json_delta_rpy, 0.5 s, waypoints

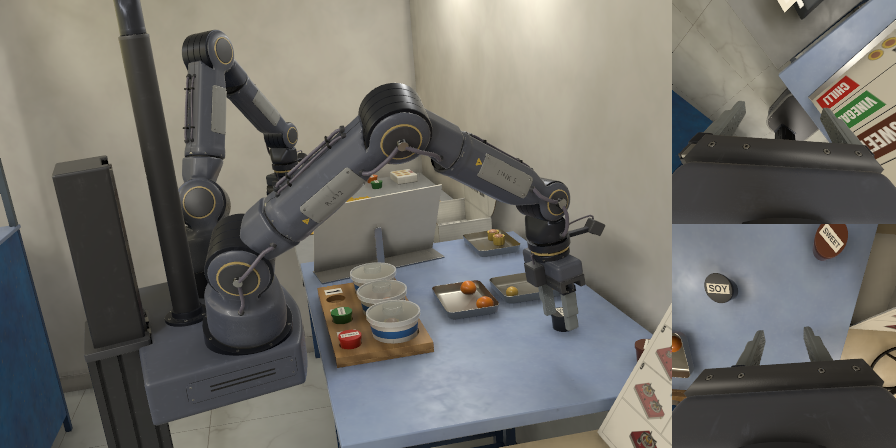R 579 -341 938, 14 0 -99, -7 -100 -1, 56. L 315 421 992, 0 0 -100, 57 -82 0, 110. Base. Camera -103 -1219 1472, 30 91 -29, 93 -34 -11

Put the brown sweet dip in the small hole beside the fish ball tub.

{"right": {"position": {"x": 121.9, "y": -84.6, "z": -10.6}, "rotation": {"roll": -0.2, "pitch": -3.7, "yaw": -1.0}}, "left": {"position": {"x": 0.0, "y": -0.2, "z": 0.1}}, "base": {"forward": 0.0, "left": 0.1, "turn_left": 0.0}}
